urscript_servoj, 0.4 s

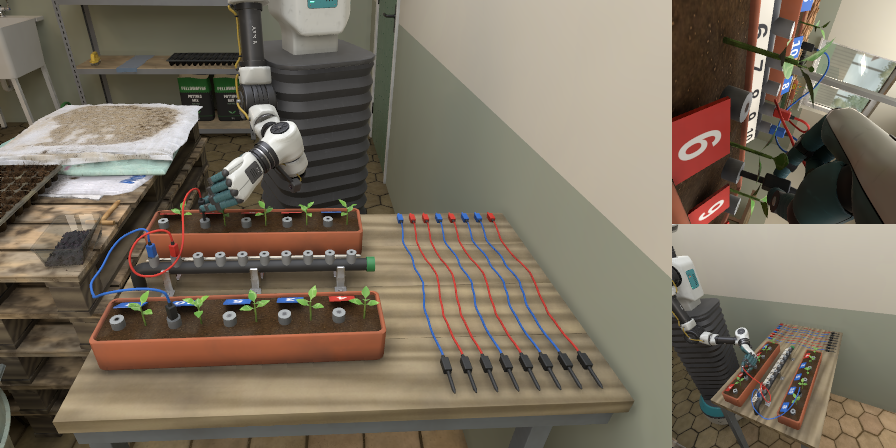R joints 7 4 78 -68 -67 15, 433 -425 115, -27 -86 -42, 95 -31 3, 1, tips 13 35 124, 16 58 125, 6 46 63, -11 44 55, -22 42 51. Torso joints 439. Base. Camera 1287 -525 586, -77 36 -53, 42 91 1
servoj([0.1255, 0.0662, 1.3529, -1.1924, -1.1664, 0.2592])
rq_move(251)
set_thumb([0.013, 0.035, 0.124])
set_index([0.016, 0.058, 0.125])
set_middle([0.006, 0.046, 0.063])
set_ring([-0.011, 0.044, 0.055])
set_little([-0.022, 0.042, 0.051])
set_torso([0.439])
set_base([0.000, 0.000, 0.0000])

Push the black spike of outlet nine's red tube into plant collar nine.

servoj([0.0974, 0.0803, 1.3955, -1.1020, -1.1264, 0.2425])
rq_move(255)
set_thumb([0.020, 0.062, 0.111])
set_index([0.022, 0.029, 0.111])
set_little([-0.021, 0.041, 0.051])
set_base([0.000, 0.000, 0.0001])
